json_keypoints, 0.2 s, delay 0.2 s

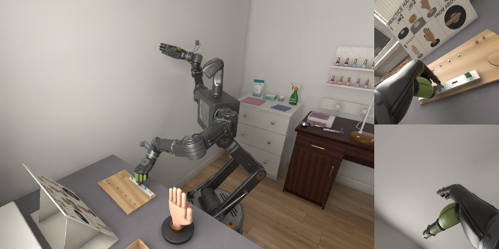R 275 -280 672, 88 39 27, 37 -92 13, 96, tips 15 -12 123, 21 106 124, 4 106 125, -13 107 122, -28 104 102. L 531 245 42, 13 12 -98, -75 -63 -18, 0, tips 15 -39 125, 16 -55 126, 7 -43 74, -10 -41 66, -22 -40 59. Base. Camera 535 1161 789, -25 -87 -42, -96 27 1
{"right": {"points": [168.8, -327.3, 639.8, 253.2, -227.0, 664.2, 295.8, -333.8, 679.7], "thumb": [15.0, -12.0, 123.1], "index": [21.1, 105.7, 124.2], "middle": [3.9, 106.3, 125.3], "ring": [-12.5, 106.7, 121.6], "little": [-28.1, 104.4, 102.2]}, "left": {"points": [515.7, 230.8, 160.5, 523.9, 238.6, 40.6, 539.0, 251.2, 44.1], "thumb": [14.8, -39.2, 124.7], "index": [16.1, -54.5, 126.3], "middle": [6.5, -43.3, 73.9], "ring": [-10.0, -40.7, 66.2], "little": [-21.6, -39.6, 59.1]}, "base": [0.0, 0.0, 0.000]}

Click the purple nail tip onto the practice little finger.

{"right": {"points": [169.0, -327.4, 639.9, 253.3, -227.1, 664.2, 296.0, -333.8, 679.7]}, "left": {"points": [515.7, 231.8, 161.7, 523.8, 239.5, 41.8, 538.9, 252.2, 45.3], "thumb": [15.8, -51.2, 120.7], "index": [17.2, -45.2, 122.7], "middle": [6.6, -43.4, 69.9], "ring": [-10.0, -40.7, 62.2], "little": [-20.6, -39.6, 56.1]}, "base": [-0.1, 0.1, 0.000]}
